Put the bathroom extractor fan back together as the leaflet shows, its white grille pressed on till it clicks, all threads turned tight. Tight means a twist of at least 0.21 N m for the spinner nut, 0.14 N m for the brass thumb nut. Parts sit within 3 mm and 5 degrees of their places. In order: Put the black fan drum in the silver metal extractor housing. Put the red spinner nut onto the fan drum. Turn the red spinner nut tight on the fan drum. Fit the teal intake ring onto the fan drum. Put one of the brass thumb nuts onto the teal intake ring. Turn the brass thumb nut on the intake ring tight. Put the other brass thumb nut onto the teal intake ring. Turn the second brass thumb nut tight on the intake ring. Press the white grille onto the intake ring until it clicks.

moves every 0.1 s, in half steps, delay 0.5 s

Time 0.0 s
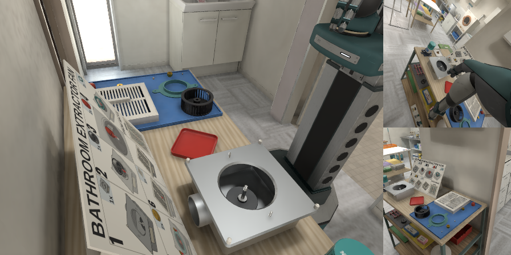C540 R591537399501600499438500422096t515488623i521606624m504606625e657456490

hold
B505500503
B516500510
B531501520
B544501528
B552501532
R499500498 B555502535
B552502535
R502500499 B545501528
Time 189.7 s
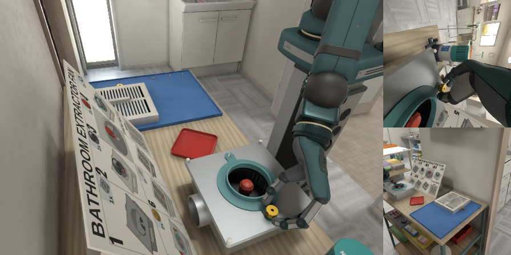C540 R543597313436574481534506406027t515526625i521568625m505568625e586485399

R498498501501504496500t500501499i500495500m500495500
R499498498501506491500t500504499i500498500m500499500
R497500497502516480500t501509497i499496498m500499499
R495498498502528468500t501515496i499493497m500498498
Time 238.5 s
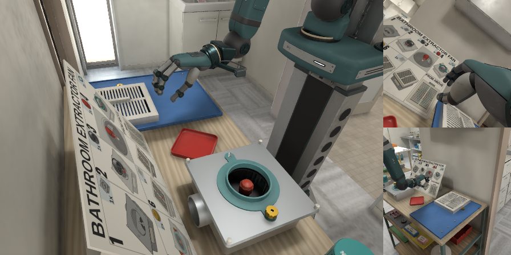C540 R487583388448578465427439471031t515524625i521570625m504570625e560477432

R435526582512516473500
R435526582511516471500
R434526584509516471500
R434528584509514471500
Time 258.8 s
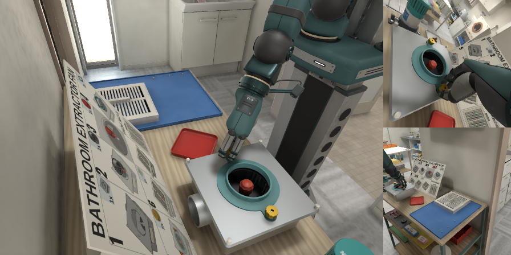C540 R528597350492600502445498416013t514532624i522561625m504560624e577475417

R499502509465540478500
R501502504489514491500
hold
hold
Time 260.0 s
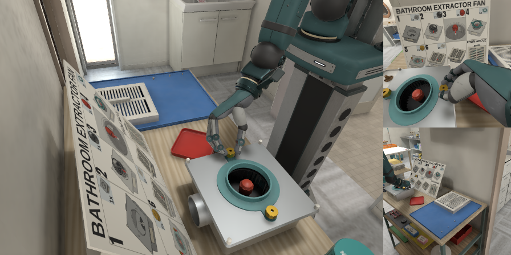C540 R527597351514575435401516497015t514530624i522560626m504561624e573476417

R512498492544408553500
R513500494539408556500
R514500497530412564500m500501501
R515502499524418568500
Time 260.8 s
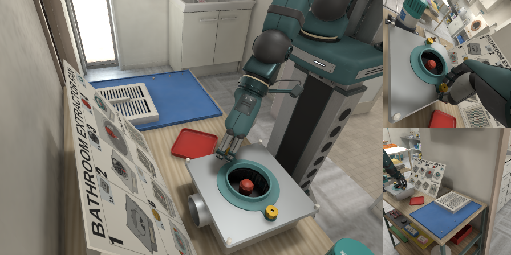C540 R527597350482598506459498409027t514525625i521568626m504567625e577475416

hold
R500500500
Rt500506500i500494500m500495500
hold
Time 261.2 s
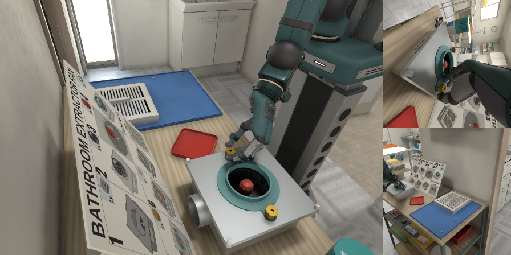C540 R528597350437578497510504401027t514525625i521568626m504567625e579475414

R500500500499502498500t500505500i500494500m500494500
R500500500500504494500t500501500m500497500
R499498498499506492500t500506498i500496498m500499499
R497498499498516482500t501511497i499493498m501499499
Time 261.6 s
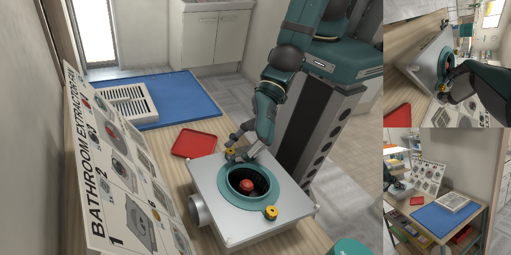C540 R528597350433574495514506401026t515526625i521568626m504567625e579475414

R493498498495528468500t502514495i499492497m501498498
R490498497489548451500t502513496
R488498496483570438500t502513496i500491497m500497499
R485498499475582435500
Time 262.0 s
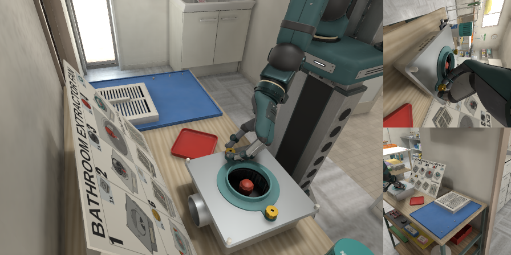C540 R528597350435576496512505401017t515529625i521562626m504561626e579475414

R486500503470588436500t503513497
R489500506461590444500
R491502510454592448500
R494504513449592452500
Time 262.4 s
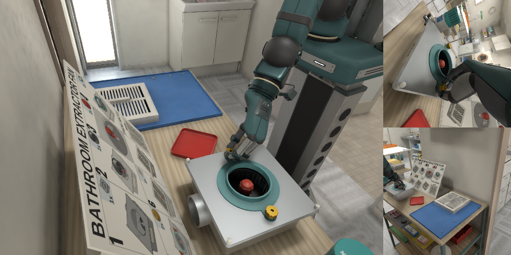C540 R528597350461592505484499401014t514532624i521561625m505560624e579474415

R496504514444588456500
R498504513441580459500
R500506513445568464500
R499504509465540478500t504511497i499493498
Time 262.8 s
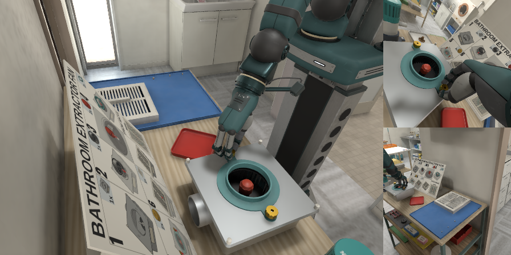C540 R527597350507599490425498434013t514532624i522561625m504560624e576475417

R501502504489514491500t504513496i499492498
hold
R502500499500500500500t504515495
hold
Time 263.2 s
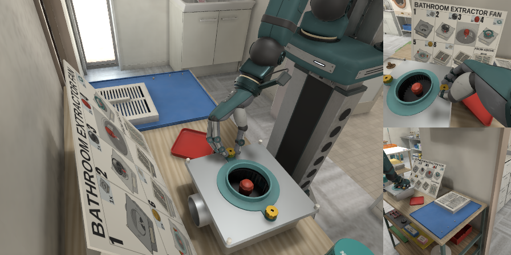C540 R527597351516580442401512489014t514532624i522561625m504561624e574475418

hold
R501502497503498501500t503511497i499494498m500497499
R501500497508492504500t501504499i500498499m500499500
R501500496521478512500t500499500i500501500m500501500
R499498492534460520500t500497500i500503500m500504500
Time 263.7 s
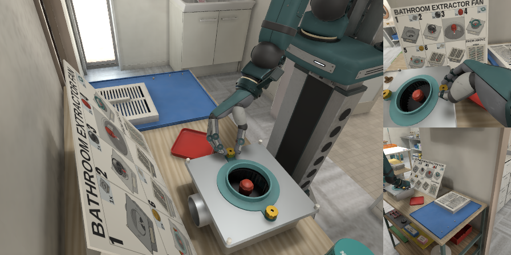C540 R527597352513573433402518499015t515531624i522561626m504561624e573476417

R501496489547440532500t499495500i500505500m500506500
R502496487554422540500i500506500
R504496486554414545500t500498500i500504500m500502501
R507496489549410549500i499501500m500501501
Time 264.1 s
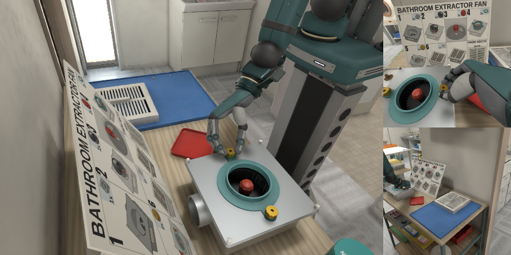C540 R527597351515576437401515495016t515530625i522562626m504561624e573476417

R512498492544408553500
R513500494539408556500
R514502497530412564500
R515502499524416568500
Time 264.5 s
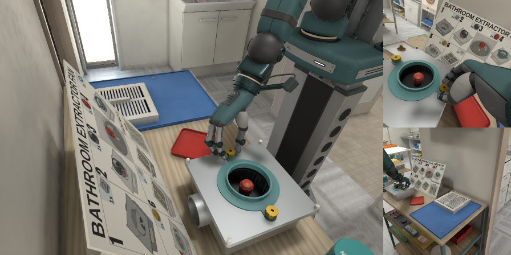C540 R527598351513596477413500450026t515526625i522567626m504567624e575475418

R513502502517430566500
R511502502511446556500
R505502502505470534500
hold
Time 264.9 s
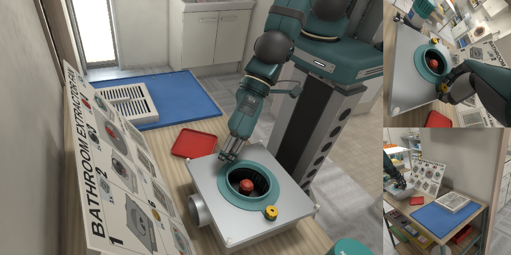C540 R527597350476597507466498406027t515526625i521568626m504567625e577475416

hold
hold
Rt500506500i500494500m500495500
R500500500499502498500
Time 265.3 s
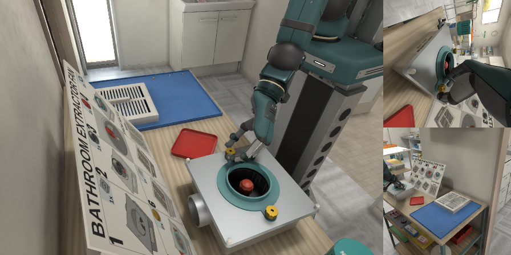C540 R529597350435576496513505401027t515526625i521568626m504567625e579475414

R500500500501504496500t500506500i500494500m500495500
R498500501499506492500t500500499i500495500m500495500
R497498499498516482500t500504499i500497499m500499500
R495498498495528468500t501509498i500494498m500499499
R489498499489550451500t502514496i500492496m500499498
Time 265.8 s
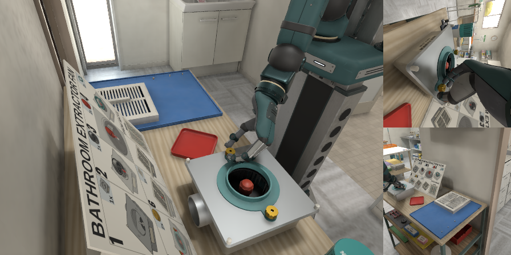C540 R528597350433574495514506401021t515528625i521565626m504565625e579475414

R487498498482570436500t502514496i500491497
R487498498475582435500i499490497m500497499
R488498502470588438500
R489500506461590444500t505513497
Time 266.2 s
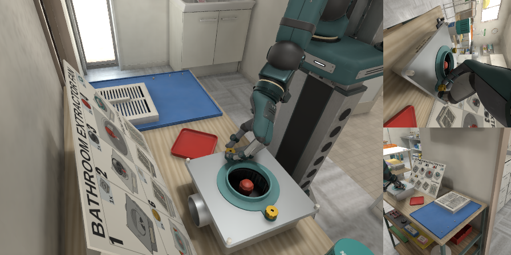C540 R528597350442581499506503400016t515529624i521562626m504561625e579475415

R491502510454592448500
R493502511449592452500
R496504512444588454500
R498504513441580459500
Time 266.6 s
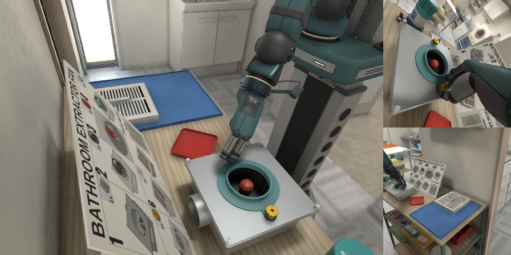C540 R528597350486599504453497412014t513532624i522561625m504560624e578475416

R500504513443568465500
R500504506465540478500
R501502502487514492500t506513496
hold
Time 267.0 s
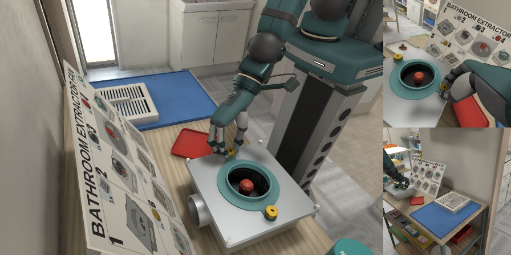C540 R527597351517593467407503463013t513532624i521562626m504560624e575475418

hold
R501500497503496501500t504511497i499493498m500499500
R501500496508490506500t501504499i500498499
R500498494521476512500t500499500i500501500m500501500
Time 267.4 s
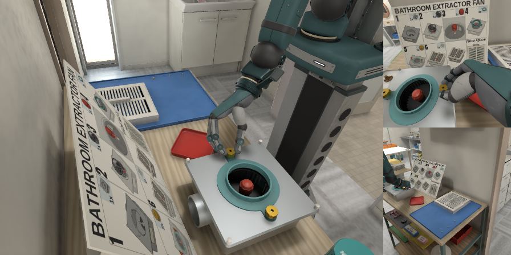C540 R527597352514573433402518499014t513531625i521561626m504560624e573476417

R501496491532460520500t500497500i500503500m500504500
R502496487545440531500t500495500i500505500m500506501
R502498487554422540500t500495500i500506500m500508501
R504498488554414545500t501497500i500504500m500504501
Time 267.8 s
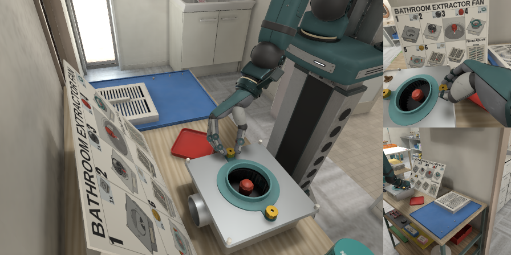C540 R527597352514574434401517498014t514531625i521561626m504560624e573476417

R507496489551410548500t501500500i500501500
R512498492544408553500m500500501
R513500494539408556500
R514500497530412564500
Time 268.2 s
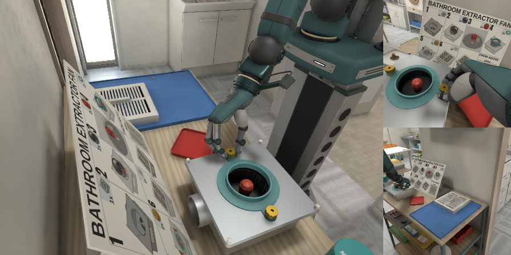C540 R527598351516592464406503465023t514527625i521565626m504564624e575475418

R515502499524416568500
R513502502517430566500
R510504503511446556500
R505502502505470534500
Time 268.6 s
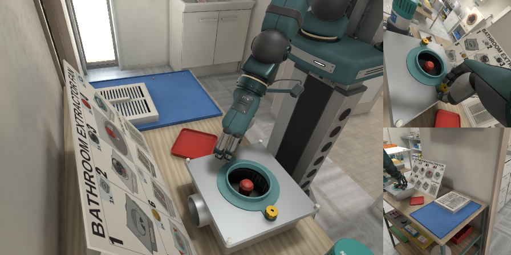C540 R527598350488599503451497413027t515526625i521568626m504568625e577475417

hold
hold
hold
Rt500506500i500494500m500495500
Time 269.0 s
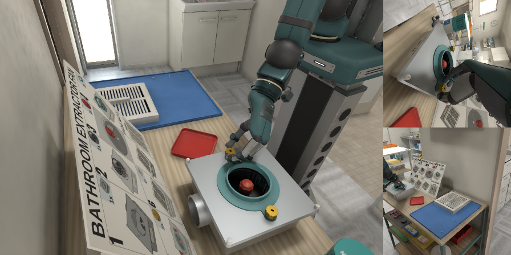C540 R528597350441581499507503400027t515526625i521568626m504568625e579475415

R500500500499502498500
R500500500501504496500t500506500i500494500m500495500
R498500501499506492500t500500499i500495500m500495500
R496500499498516482500t501506498i500496498m500499499
R495498498495528468500t501511497i500493497m500499499
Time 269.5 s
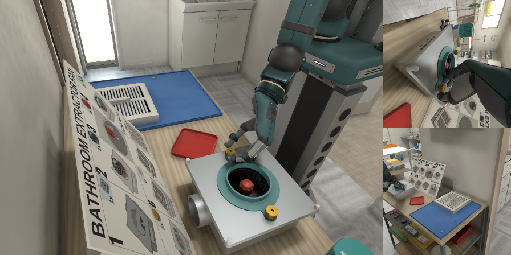C540 R528597350433574495514506401026t515526625i521567626m504567625e579475414

R491498499489548451500t502515496i499491497m500498499
R487498498482570436500m500498499
R487498498475582435500
R486500503468588439500m500498499
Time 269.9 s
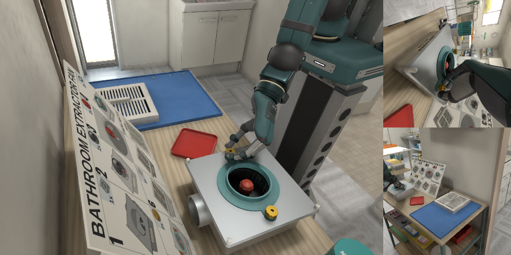C540 R528597350437578497510504401017t515529625i521562626m504561626e579475414

R487500506461590444500t504513497
R491500510456592447500
R491502511449592452500
R494504513444588456500
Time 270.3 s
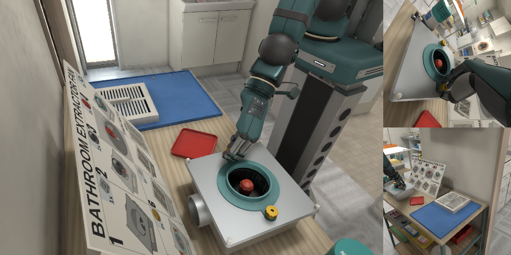C540 R528597350474596507469498405014t513532624i521561626m504560625e578474416

R498504513441580459500
R498506513445570464500
R499504509465540478500
R499500504489514491500
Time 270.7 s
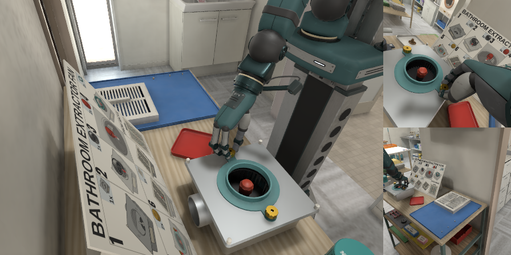C540 R527597351513597479415500448013t514532624i521561626m504560624e576475417

hold
R501500502500500500500
hold
hold
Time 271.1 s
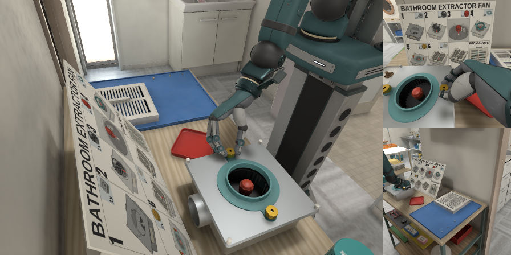C540 R527598351514574435401516497015t514531625i521561626m504562625e573476417

R500498500504496501500t503511497i500494498
R502498499510490503500t501504499i500498499m500499500
R501498497521476512500t500499500i500501500m500501500
R500496494533460522500t500497500i500503500m500504500
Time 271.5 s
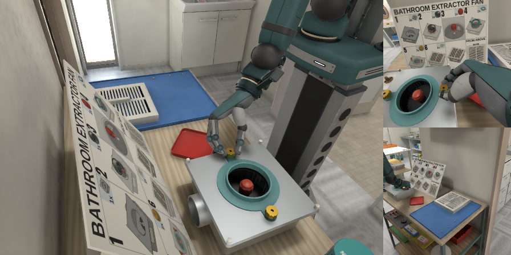C540 R527598351513572432402518500015t514531625i521560626m504562625e573477417

R501494489547438532500t499495500i500505500m500506500
R502496487556422540500t500495499i500506499
R506496487554412545500t500498500i500504500
R509496489551410548500m500501501
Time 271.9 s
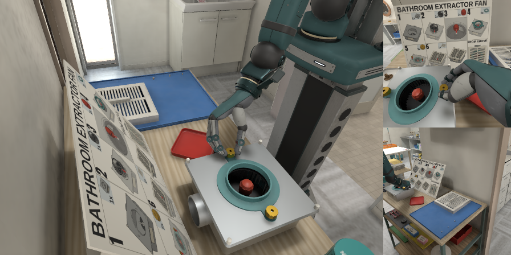C540 R527598351515576437401515495016t515530625i521561626m504562625e573476417

R509498490544408553500
R512500492537408557500
R514502497530412564500
R515502501524418568500
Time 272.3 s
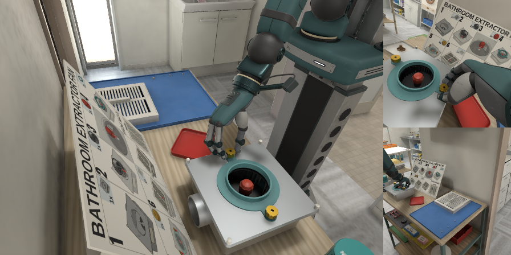C540 R527598351513596477413500450027t515525625i521567625m504567625e575475418

R513502502517430566500
R510502503511446557500
R505502502507472533500
R503502501501492510500
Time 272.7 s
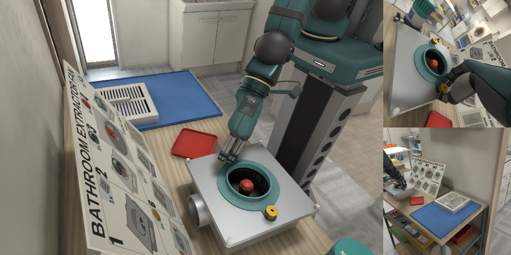C540 R527598350476597506466498406027t515525625i521568626m504568626e577475416

hold
R500500500500500500500
hold
Rt501508500i500494500m500494500
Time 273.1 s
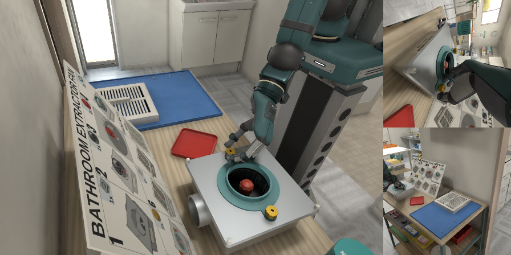C540 R528597350435576495513505401027t515525625i521568626m504568626e579475414

hold
R500500500501502497500t500508500i500494500m500494500
R500500500501504496500t500503499i500499500m500499500
R497500499499506492500t501508497i500496498m500499499
R497498497498516482500t501513496i499493498m500498499
R495498498495528468500t502515495i499491497m500497498
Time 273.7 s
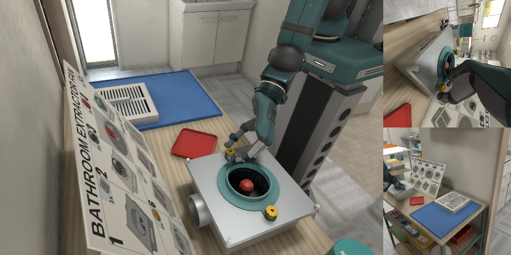C540 R528597350433574494514505401024t515527625i521567626m504567626e579475414

R490498497489548451500
R486496496483570438500m500497499
R485498499475582435500t503514496i500491497
R486500503468590437500
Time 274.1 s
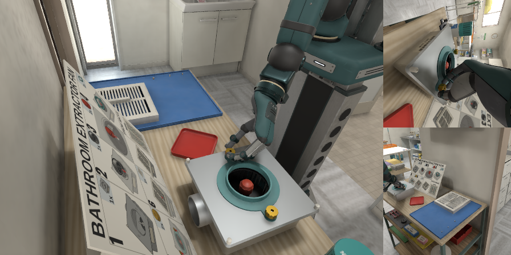C540 R528597350436577496512505401016t515531625i521563626m504562625e579475414

R489500506461592444500
R490502508454592448500
R491502511449592452500
R494504513444588456500
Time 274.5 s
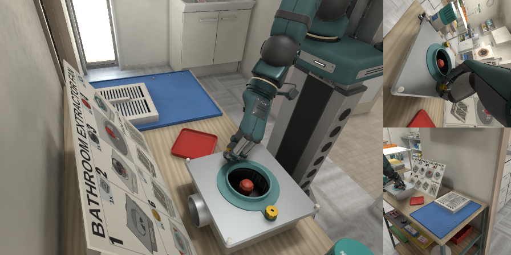C540 R528597350467594507477499403014t514532624i521562625m504560624e578474416

R498506513441580459500
R500504513445568464500
R499502509465542478500t504513497i499493498
R499500504487514492500t504514496i499492498
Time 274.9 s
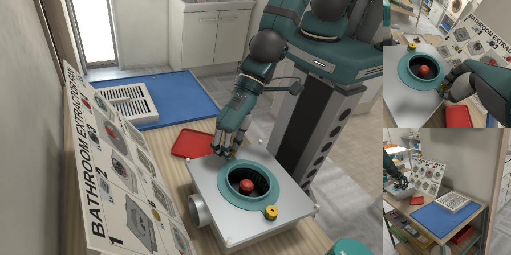C540 R527598351510598485420499441013t514532624i522561625m504560624e576475417

Ri499493498
hold
R500500500502500499500t504512497i499495498m500496499
R500500500504496501500t501504499i500498499m500499499
